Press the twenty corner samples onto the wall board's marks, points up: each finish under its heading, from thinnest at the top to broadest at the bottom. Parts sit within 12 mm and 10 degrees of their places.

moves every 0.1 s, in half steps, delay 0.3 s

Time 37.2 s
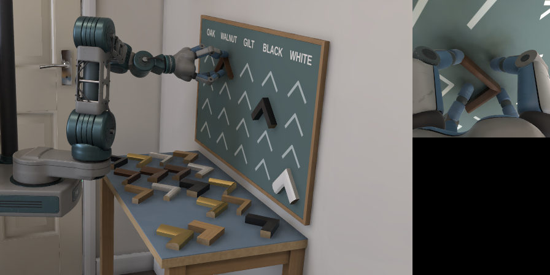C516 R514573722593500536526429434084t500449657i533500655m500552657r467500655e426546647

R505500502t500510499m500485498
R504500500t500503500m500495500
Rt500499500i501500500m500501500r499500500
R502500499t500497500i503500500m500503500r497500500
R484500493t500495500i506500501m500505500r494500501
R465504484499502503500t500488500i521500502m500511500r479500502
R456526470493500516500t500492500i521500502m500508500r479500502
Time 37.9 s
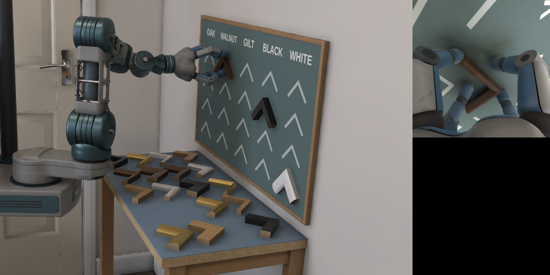C516 R514573723593500537526429434087t500448657i534500655m500554658r467500655e426546646

R461550462488500529500t500498500i518500502m500502500r482500502
R474566457486502536500m500497500
R484572459485502538500
R494576459485500538500i502500500r498500500
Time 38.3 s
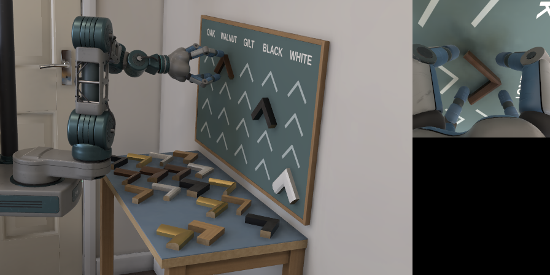C516 R508576719593505536529429436105t500438658i549500657m500562658r451500656e425546642

R499576460485500538500
R503576460487500538500i501500500r499500500
R504574462488500539500r499500500
R505574459485500538500
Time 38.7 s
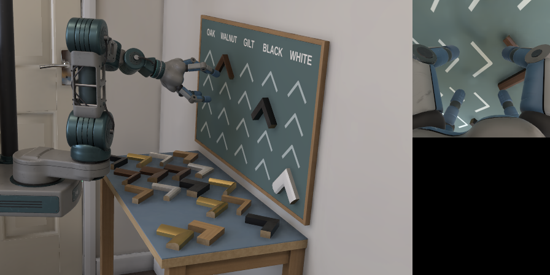C516 R504593709587535534548434443100t500440658i558500657m500560658r442500657e423547630

R503572460485500538500
R502572462487500538500
R501570461487500538500
R501570459485502538500
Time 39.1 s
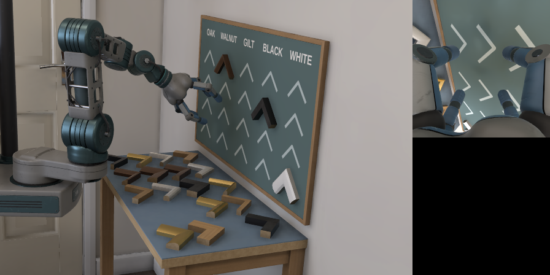C516 R505609701575560529565444449100t500441658i558500657m500559658r441500657e420547628

R501568459485502538500
R499566460487500538500
R498564458487500538500
R496562458487500538500
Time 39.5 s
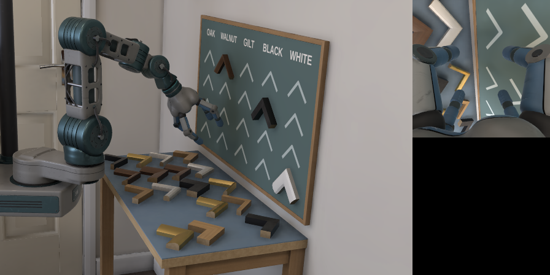C516 R504625693556580521578458453100t500441658i558500657m500559658r441500657e423546632

R496560458487500538500
R494558459487500538500
R492556460486500536500
R490554465486502536500
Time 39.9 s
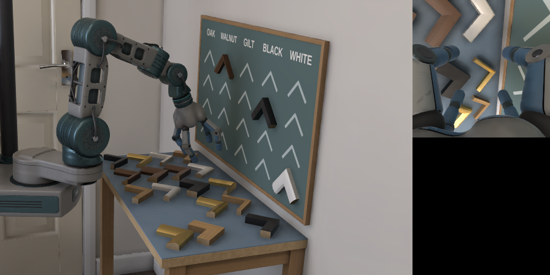C516 R503637685535593513586474456100t500441658i558500657m500559658r441500657e429547636

R488548470488502535500
R493530481492500523500
hold
R497500499
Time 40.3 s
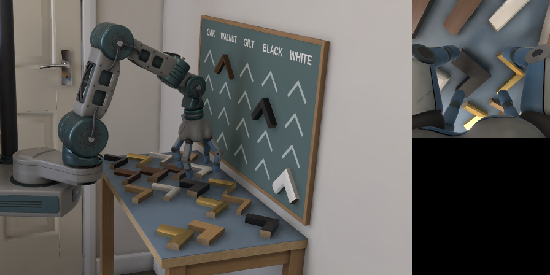C516 R501650676506600503590496457100t500441658i558500657m500559658r441500657e443551642

hold
hold
R498514501500502500500
R498526501498502501500
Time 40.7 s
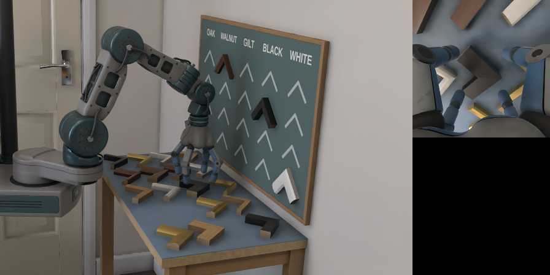C516 R500653674499600501590501457100t500441658i558500657m500559658r441500657e445552643

R498534501
R498530501
R499520498
hold
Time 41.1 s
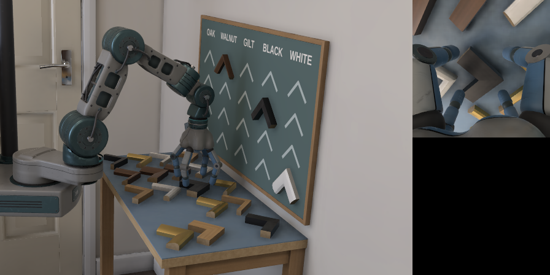C516 R499656674499600500590501457100t500441658i558500657m500559658r441500657e446553644

R500500500
hold
hold
R500498500t500512500i488500500m500488500r512500500
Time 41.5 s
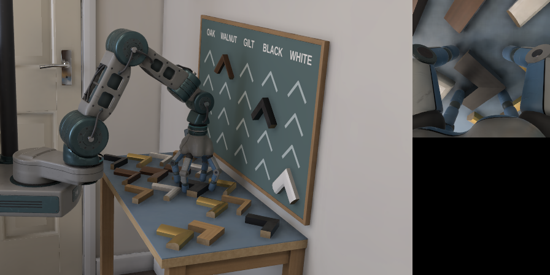C516 R499660674499600500590501457100t500441658i558500657m500559658r441500657e448554645

R500498500502500499500
Rt500512500i488500500m500488500r512500500
Rt500501499i499500499m500497499r501500499
Rt500504499i496500499m500490498r504500499
R500498500t500508498i490500498m500484497r509500498
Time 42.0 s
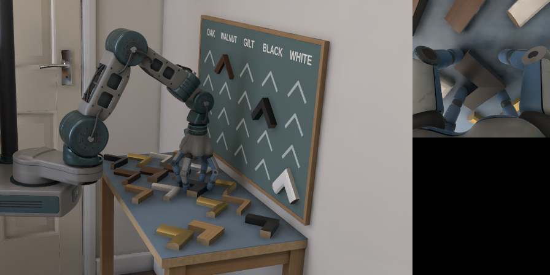C516 R499660674499600501590501456086t500449658i548500658m500554658r452500658e448554645

R500486500t500510498i489500498m500484497r511500498
R502472499501500497500t500514497i488500497m500481496r512500497
R513458495505500485500t500514498m500480496
R523450488510500470500r505500499
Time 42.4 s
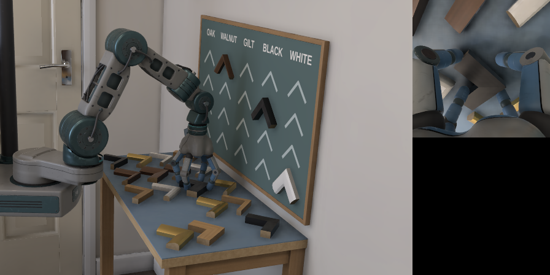C516 R499660674499600501590501456085t500448657i542500656m500552658r457500656e448554645

R530446484514500464500t500513498i498500500
R530448479513498462500
R533456476513500462500
R533464474513500462500
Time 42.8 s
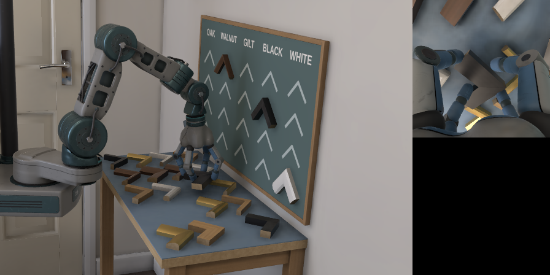C516 R503651673514599505589490456084t500449657i533500654m500553658r466500654e441550640

R531474475516500464500
R528484474516498464500
R527492472513498462500
R527496472513500462500
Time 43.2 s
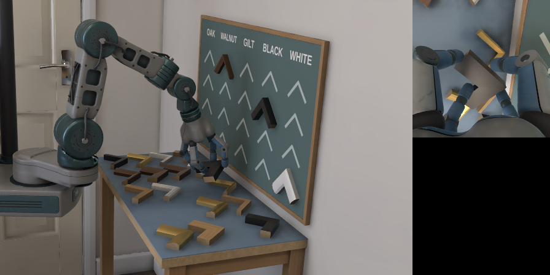C516 R510642668539591515584471455084t500449657i533500654m500553658r467500654e430547631

R527498472515500462500
R526498472515500462500
R523498471513498462500e511508478
R523498471514498464500e519514477
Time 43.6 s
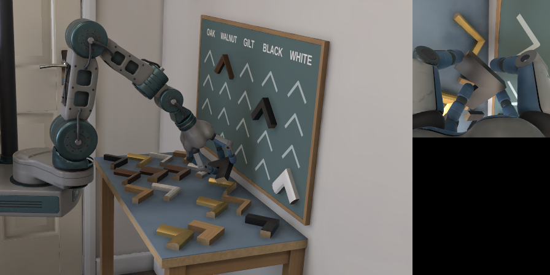C516 R518640662564573524573452451084t500449657i533500654m500553658r467500654e424547625

R521496468516500464500e526522479
R521496472515500462500e532526483
R521496472515498462500
R524496473515498462500
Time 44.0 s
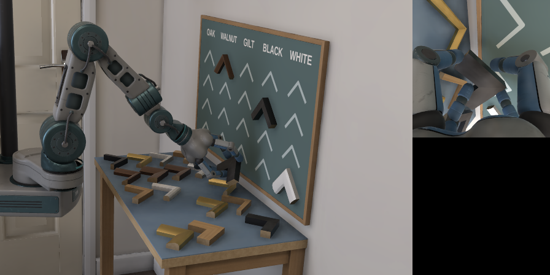C516 R523638656581551531559440446084t500449657i533500654m500553658r467500654e427550620

R532496477515500462500
R537496481515500462500
R546500486515498462500
R546502492514498464500
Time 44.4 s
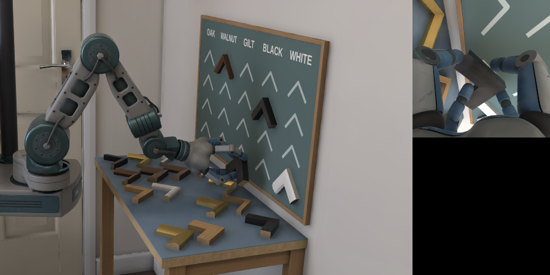C516 R529636651591524535541432440084t500449657i533500654m500553658r467500654e438558616

R529502497508498477500
hold
hold
hold
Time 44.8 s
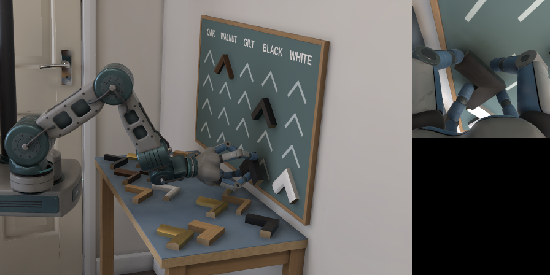C516 R537636648593500536525429434084t500449657i533500654m500553658r467500654e446576610

hold
hold
R501500502
hold
R501498502
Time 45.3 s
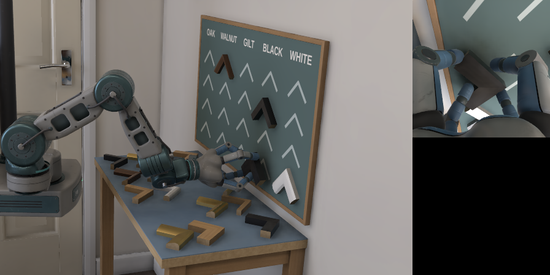C516 R537636649593499537525429434084t500449657i533500654m500553658r467500654e446577610

hold
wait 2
R514502507500502500500
R529504512500504500500
R531504513
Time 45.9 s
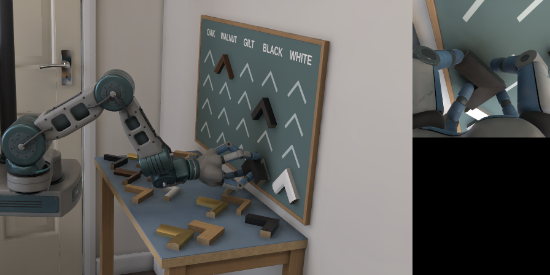C516 R537636649593499537525429434084t500449657i533500654m500553658r467500654e446577610

R523500508
R510498504
hold
hold
